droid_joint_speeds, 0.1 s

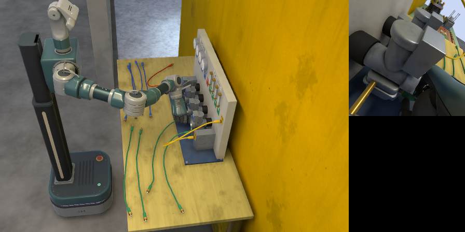R joints 85 28 -99 78 -123 102 -37, 635 -180 37, 17 0 -99, 3 -100 0, 7, tips 17 31 106, 18 63 108, 6 43 73, -10 41 64, -22 40 58. Torso joints 624. Base. Camera 335 -1467 1295, 14 72 -68, 99 -15 5

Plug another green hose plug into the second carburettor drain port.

[0.05, 0.08, 0.02, 0.14, 0.03, 0.07, 0.03, 0.93, 0.000, 0.000, 0.000, 0.000, 0.000, 0.000, 0.000, 0.000, 0.000, 0.000, -0.001, 0.012, 0.000, 0.000, 0.000, 0.000, 0.000, 0.000, 0.00]
